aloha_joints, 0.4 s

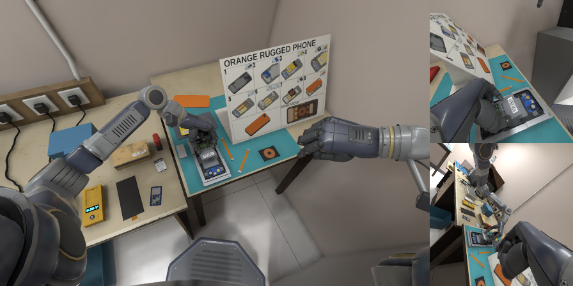R joints 92 69 -81 119 124 -67 -64, 349 -172 222, 23 40 -89, 11 90 43, 0, tips 21 44 80, 17 48 124, 6 43 74, -10 40 66, -22 39 60. L joints 45 52 -75 83 88 -75 -25, 446 73 54, -37 -21 -91, -48 88 -1, 23, tips 15 -20 125, 15 -71 125, 7 -45 66, -10 -42 59, -21 -41 54. Torso joints 555. Base. Head 6 56. Camera 103 7 604, 55 6 -83, 11 -99 0
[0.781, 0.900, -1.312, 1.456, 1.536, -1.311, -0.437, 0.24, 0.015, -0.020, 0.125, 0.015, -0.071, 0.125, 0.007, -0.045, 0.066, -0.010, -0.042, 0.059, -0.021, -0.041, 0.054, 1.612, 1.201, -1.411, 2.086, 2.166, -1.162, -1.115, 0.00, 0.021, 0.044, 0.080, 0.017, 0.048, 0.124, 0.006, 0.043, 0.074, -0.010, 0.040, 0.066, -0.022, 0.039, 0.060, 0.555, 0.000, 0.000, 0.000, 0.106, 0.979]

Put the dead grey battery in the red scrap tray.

[0.689, 1.008, -1.207, 1.157, 1.619, -1.299, -0.532, 0.08, 0.016, -0.025, 0.124, 0.016, -0.067, 0.125, 0.007, -0.044, 0.067, -0.010, -0.042, 0.060, -0.021, -0.041, 0.055, 1.612, 1.201, -1.411, 2.085, 2.166, -1.163, -1.116, 0.00, 0.021, 0.044, 0.081, 0.017, 0.048, 0.124, 0.006, 0.043, 0.075, -0.010, 0.040, 0.066, -0.022, 0.039, 0.060, 0.554, 0.000, 0.000, 0.000, 0.103, 0.977]
